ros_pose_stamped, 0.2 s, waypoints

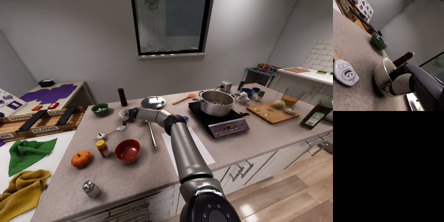R 714 -393 950, 34 -9 -94, 92 -19 35, 0, tips 13 32 105, 18 47 106, 4 43 105, -10 43 103. Base. Head -51 35. Camera 106 -71 1466, 51 -64 -58, -78 -63 0
pose: {position: {x: 0.7141, y: -0.3935, z: 0.9499}, orientation: {x: 0.766, y: 0.618, z: 0.106, w: 0.145}}
gripper: {position: 0.0004}
thumb: {thumb_x: 0.0130, thumb_y: 0.0321, thumb_z: 0.1053}
index: {index_x: 0.0180, index_y: 0.0469, index_z: 0.1063}
middle: {middle_x: 0.0035, middle_y: 0.0434, middle_z: 0.1054}
ring: {ring_x: -0.0104, ring_y: 0.0434, ring_z: 0.1030}
base: {forward: 0.0000, left: 0.0000, turn_left: 0.000}
head: {pan: -0.895, tilt: 0.618}

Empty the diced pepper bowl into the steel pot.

pose: {position: {x: 0.7128, y: -0.3930, z: 0.9784}, orientation: {x: 0.765, y: 0.618, z: 0.107, w: 0.145}}
gripper: {position: 0.0002}
thumb: {thumb_x: 0.0170, thumb_y: 0.0631, thumb_z: 0.0873}
index: {index_x: 0.0160, index_y: 0.0239, index_z: 0.0953}
middle: {middle_x: 0.0036, middle_y: 0.0369, middle_z: 0.1007}
ring: {ring_x: -0.0094, ring_y: 0.0374, ring_z: 0.1000}
base: {forward: -0.0002, left: -0.0002, turn_left: 0.000}
head: {pan: -0.884, tilt: 0.618}
